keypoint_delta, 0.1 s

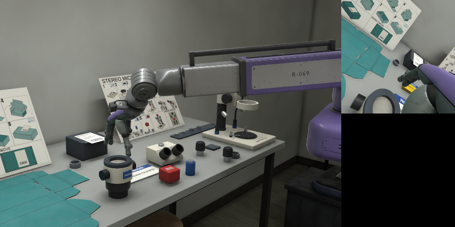R -146 372 1068, 0 100 0, -62 0 78, 93, tips 15 -9 122, 24 103 119, 7 104 123, -9 32 78, -18 33 70. Base. Camera 530, 1 24 97, 100 -3 0

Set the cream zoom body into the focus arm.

R498512498500500500499500499t501501500i500500500m500500500r500500500l500500500 B500500500
